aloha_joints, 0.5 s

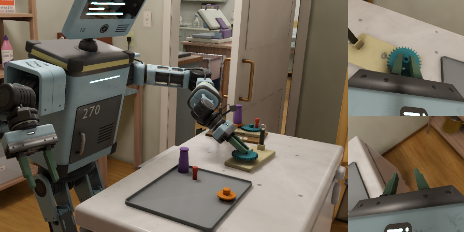R joints 6 67 39 118 -119 92 30, 405 -568 172, 61 -20 -77, -36 -93 -4, 43. L joints 99 36 -99 102 -151 69 88, 623 171 62, 81 7 -59, 9 -100 1, 19. Torso joints 496. Base. Camera 1053 -1139 563, -47 84 -27, 87 49 4
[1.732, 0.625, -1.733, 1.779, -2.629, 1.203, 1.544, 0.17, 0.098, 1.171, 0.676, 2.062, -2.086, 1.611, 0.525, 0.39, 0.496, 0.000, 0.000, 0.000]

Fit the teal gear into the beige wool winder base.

[1.703, 0.620, -1.739, 1.766, -2.661, 1.191, 1.558, 0.00, 0.098, 1.171, 0.676, 2.062, -2.086, 1.611, 0.525, 0.39, 0.496, 0.000, 0.000, 0.000]
